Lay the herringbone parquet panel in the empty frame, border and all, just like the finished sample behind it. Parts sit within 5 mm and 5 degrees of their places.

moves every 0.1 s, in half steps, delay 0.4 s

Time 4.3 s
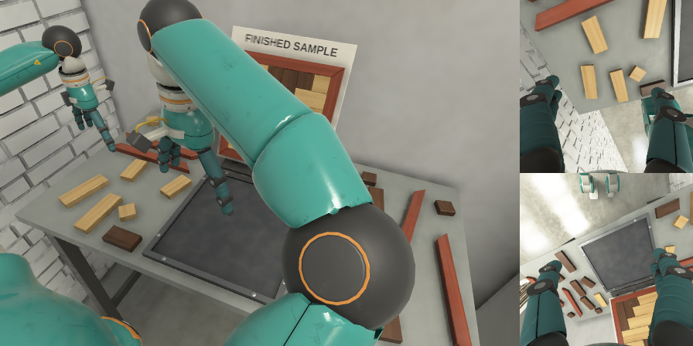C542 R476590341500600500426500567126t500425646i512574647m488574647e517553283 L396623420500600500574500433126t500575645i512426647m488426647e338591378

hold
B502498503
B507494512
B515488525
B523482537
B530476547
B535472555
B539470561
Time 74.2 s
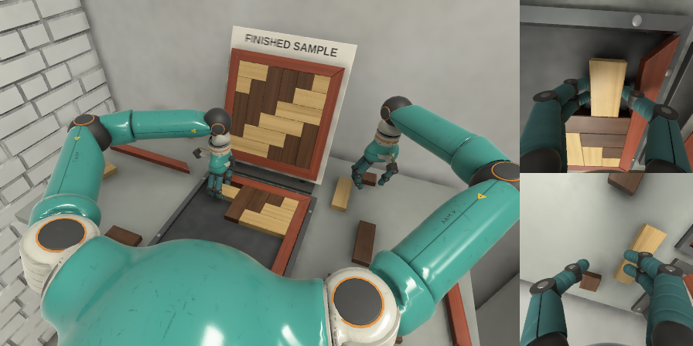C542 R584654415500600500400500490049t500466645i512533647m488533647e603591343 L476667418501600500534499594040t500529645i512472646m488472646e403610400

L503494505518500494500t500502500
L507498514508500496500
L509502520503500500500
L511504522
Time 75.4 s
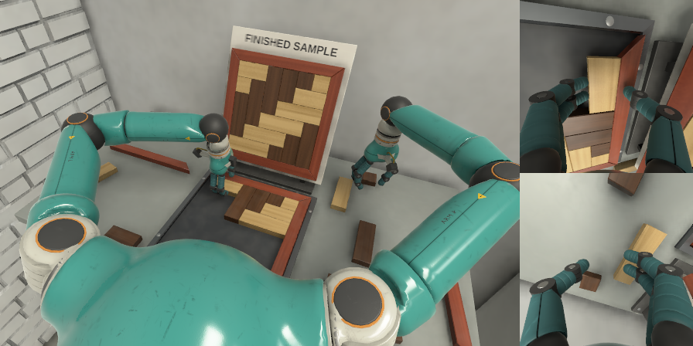C542 R584654415500600500400500490049t500466645i512533647m488533647e603591343 L478664424507597523533476591050t500533645i512467647m488467647e400609400

L496484492498500499500
L495468491493500502500i500501500
L495456488485500506500
L493458481475500511500m500499500
L491470477470500511500
L494482482475500508500
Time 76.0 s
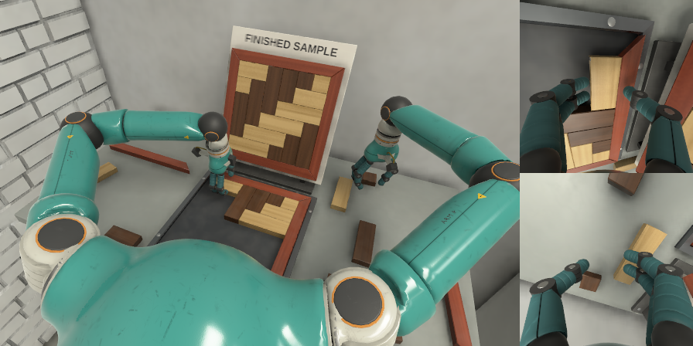C542 R584654415500600500400500490049t500466645i512533647m488533647e603591343 L477662422508597522533477591048t500533645i512468647m488468647e400608399

L496494489485500506500
hold
L498500499497500500500
hold
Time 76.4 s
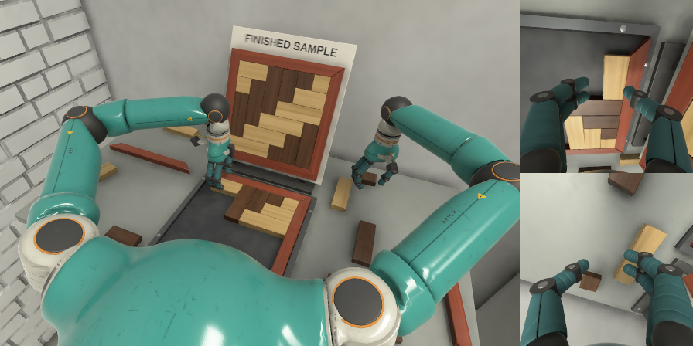C542 R584654415500600500400500490049t500466645i512533647m488533647e603591343 L476654418502600505534495594049t500533645i512468647m488468647e402604400

hold
hold
B500502497
B500507492
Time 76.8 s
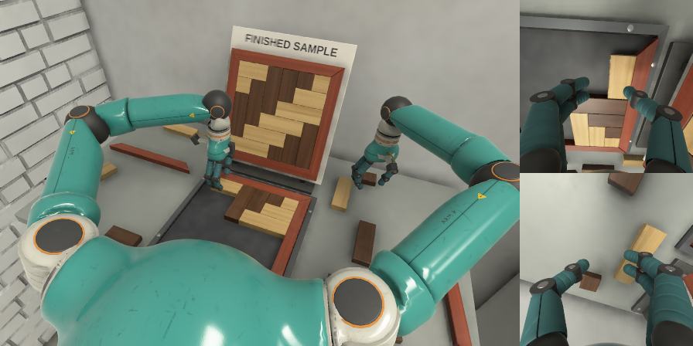C542 R584654415500600500400500490049t500466645i512533647m488533647e603591343 L475654417500600500534500594049t500533645i512468647m488467647e404604400

B500512487
B500517481
B500521476
B500525471
B500529468
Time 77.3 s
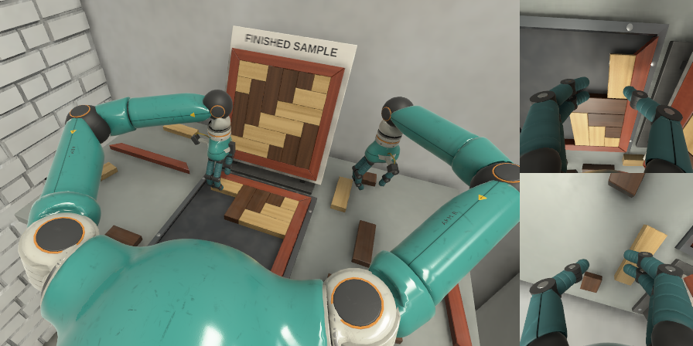C542 R585655414500600500400500491049t500466645i512533647m488533647e603591342 L476654417500600500535500594049t500533645i512468647m488467647e404604401

B500532464
B500534461
B501536459
B501537458
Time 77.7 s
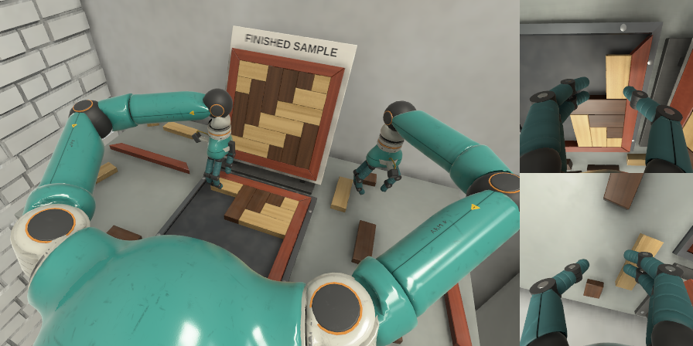C542 R584654408500600500400500498049t500466645i512533647m488533647e597591335 L476654419500600500541500591049t500533645i512468647m488467647e403604408

B501538457
B500537457
B500537458
B500535460
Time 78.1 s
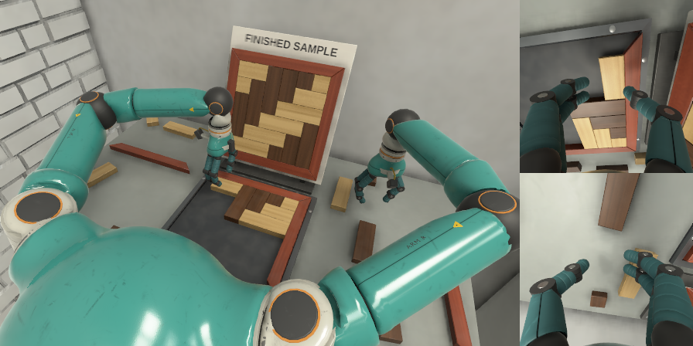C542 R582654397500600500401500511049t500466645i512533647m488533647e585591321 L476654421500600500553500585049t500533645i512468647m488467647e403604422

B501533463
B501531466
B500527469
B500523473
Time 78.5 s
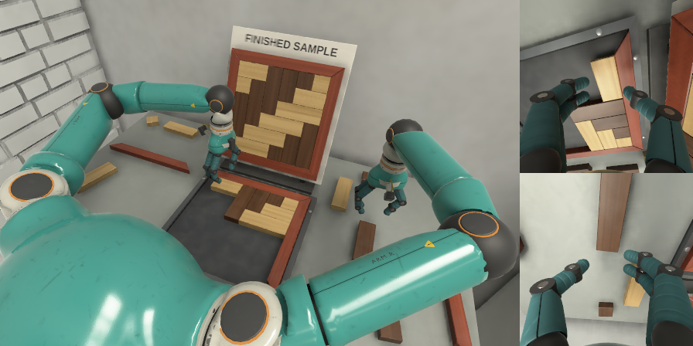C542 R580654387500600500402500522049t500466645i512533647m488533647e575591313 L477654424500600500562500579049t500533645i512468647m488467647e404604431

B500519478
B500515483
B500510488
B500505494
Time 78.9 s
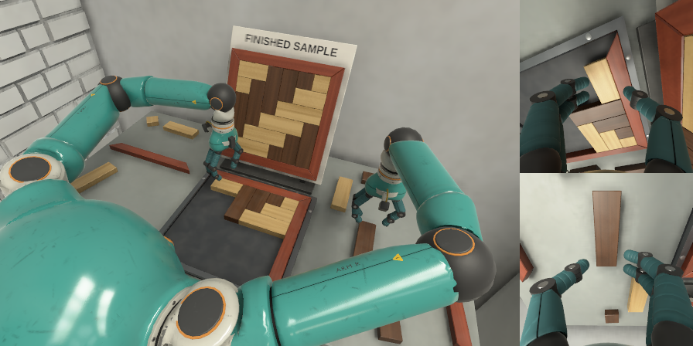C542 R576654380500600500405500532049t500466645i512533647m488533647e564591306 L478654427500600500570500572049t500533645i512468647m488467647e406604440

hold
hold
hold
hold
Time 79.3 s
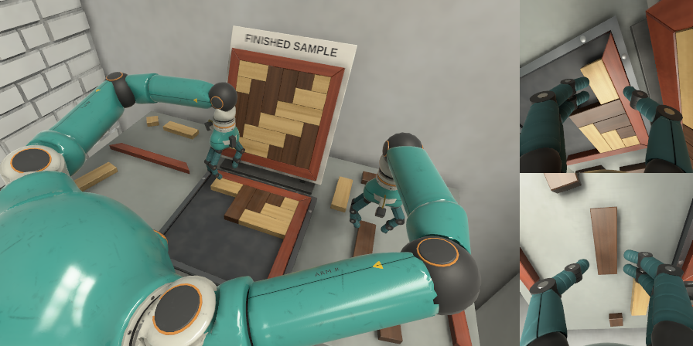C542 R574654375500600500407500537049t500466645i512533647m488533647e558591303 L478654428500600500574500568049t500533645i512468647m488467647e407604445

Rt500499500i500501500m500501500 Lt500501500i500499500
R500500497t500498500i500502500m500502500 L495500503500498500500t500502500i500497500m500498500
R501504493 L484500510500494500500
R500514487500502500500 L461500525500484500500t500502500i500498500
R498524483 L436500543500474500500
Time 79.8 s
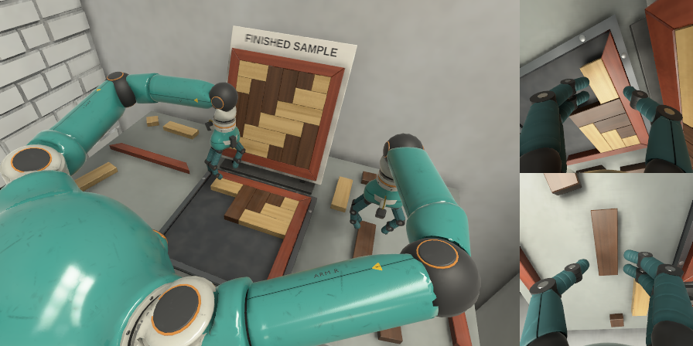C542 R574654375500600500407500537049t500466645i512533647m488533647e558591302 L479654427500600500574500568049t500533645i512468647m488467647e407604446

R500526484500502500500 L414500564500466500500
R500520490 L402500577500460500500
R499512494 L399500590499462502500
R498504499 L407500597499470502500
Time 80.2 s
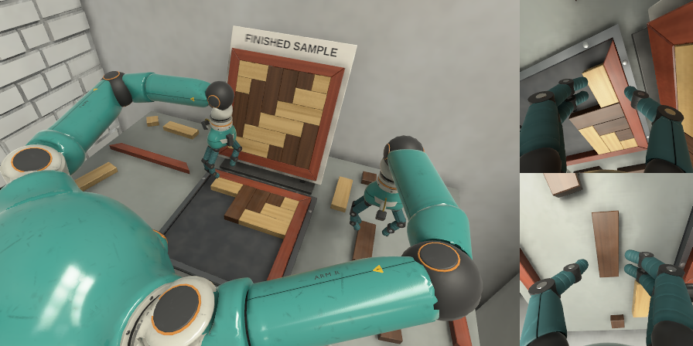C542 R574656374500600500407500538052t500465645i512534647m488534647e558591301 L475654430500600500570500572052t500535645i512466647m488466647e403604447

L413500605502482501500e423488486
L419502610502492501500e437486485
L426502615e458496488
L433502621500498500500
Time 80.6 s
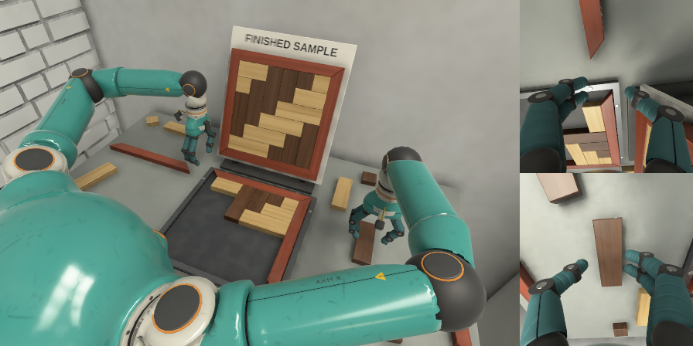C542 R574660371500600500408500539053t500465645i512534647m488534647e559592299 L455654446500600500548500588053t500536645i512466647m488466647e381603447

L444500625
L453502622
L463516607
L476526589
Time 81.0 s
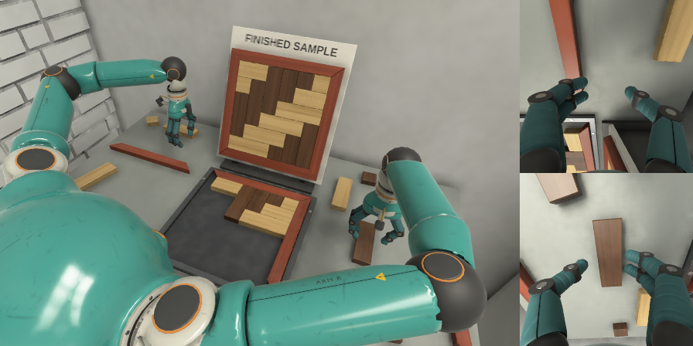C542 R574660371500600500408500539053t500465645i512534647m488534647e559592299 L437654469500600499540500592053t500536645i512466647m488466647e367601444

L487526557
L495520527
L498512512
hold
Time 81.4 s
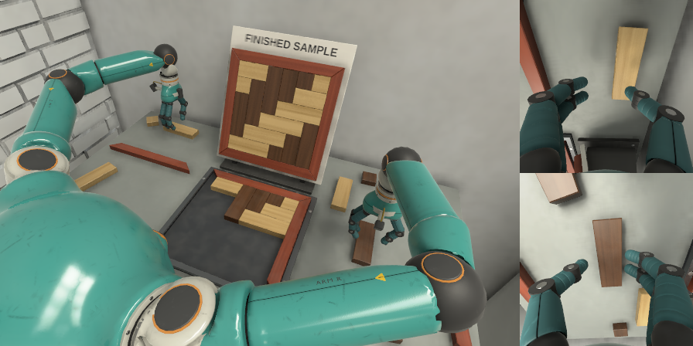C542 R574660371500600500408500539053t500465645i512534647m488534647e559593299 L425655494500600499540501592053t500536645i512466647m488466647e370604446

L503502500
hold
hold
hold
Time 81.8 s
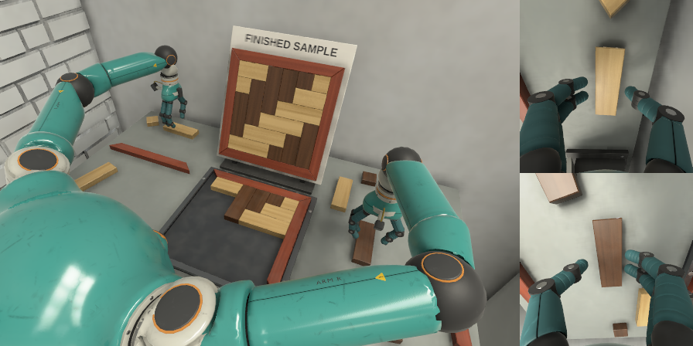C542 R574660371500600500408500539053t500465645i512534647m488534647e559593299 L423660502500600499540501592053t500536645i512466647m488466647e374606447

hold
R499502504
R498506509500498500500
R497514510500496500500
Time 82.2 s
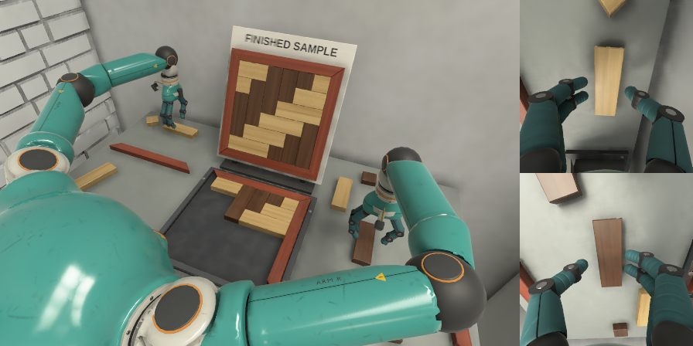C542 R574660371500600500408500539053t500465645i512534647m488534647e559593299 L423660502500600500540500592053t500536645i512466647m488466647e374607447

R498522509
R498528506500498500500
R499532502
R500528500
R500520500
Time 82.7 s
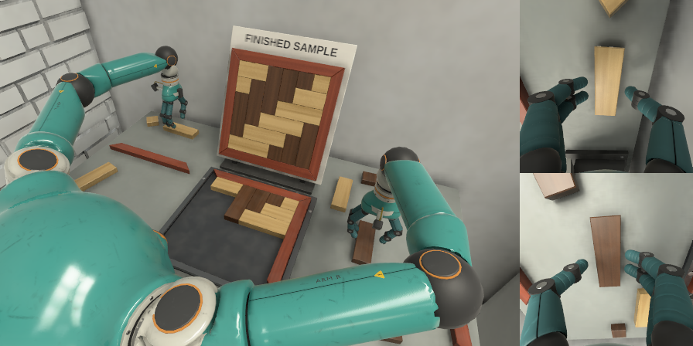C542 R574661373500600500407500537053t500465645i512534647m488534647e559593300 L423660502500600500540500592053t500536645i512466647m488466647e374607447

hold
hold
hold
R500502500t500505500i500495500m500495500
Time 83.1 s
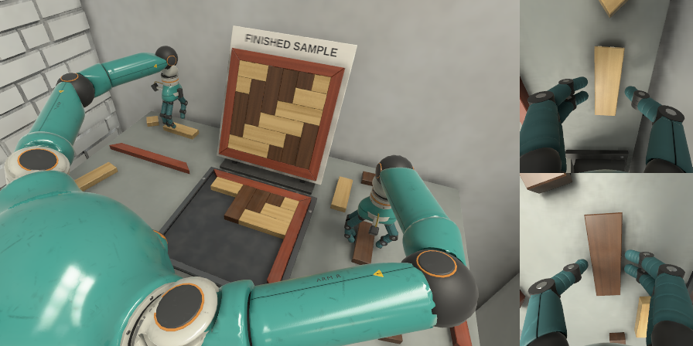C542 R574668373500600500407500537053t500465645i512534647m488534647e559596301 L423660502500600500540500592053t500536645i512466647m488466647e374607447

hold
Ri500495500m500495500
Rt500504500i500495500m500495500
Rt500505500i500495500m500495500
Rt500506499i500495499m500495499
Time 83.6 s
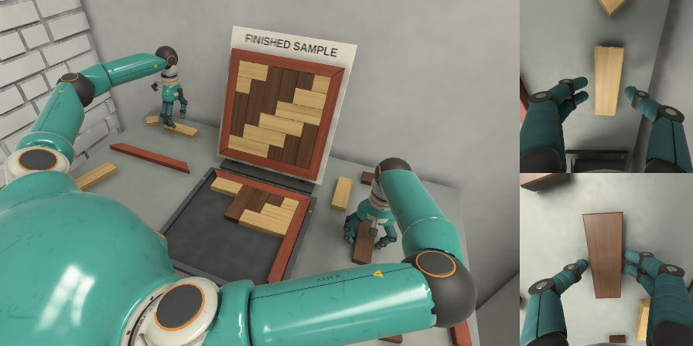C542 R574669373500600500407500537049t500466645i512533647m488533647e559596302 L423660502500600500540500592053t500536645i512466647m488466647e374607447

R500494500t500514496i500489497m500489497
R500486500t500521493i500485495m500484495e497488497
R500466500t500519494i500487496m500486496e495480496
R494450501i500486496m500486496
R477448496t500517495i500487497
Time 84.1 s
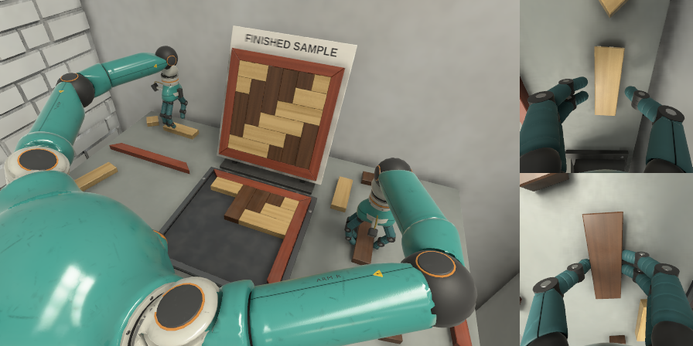C542 R574669373500600500407500537042t500470646i512528647m488528647e559596302 L423660502500600500540500592053t500536645i512466647m488466647e374607447

R455454491m500487497
R423470486i500488497
R396486481t500516496
R380496479m500488497e494480482
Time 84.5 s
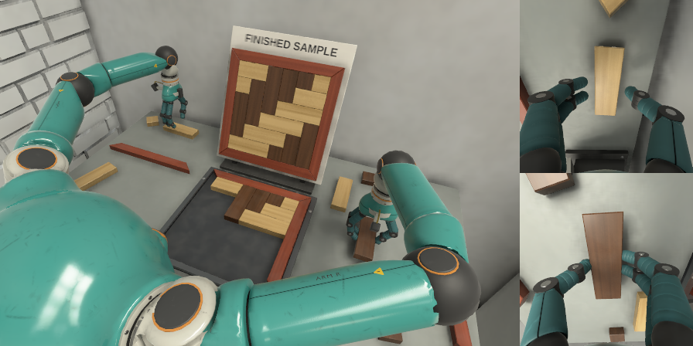C542 R573662373500600500407500537039t500471645i512527646m488527646e559593301 L423660502500600500540500592053t500536645i512466647m488466647e375606447

R373500478
R373500478
R373498478502500501500
R373500478t500515496i500489498
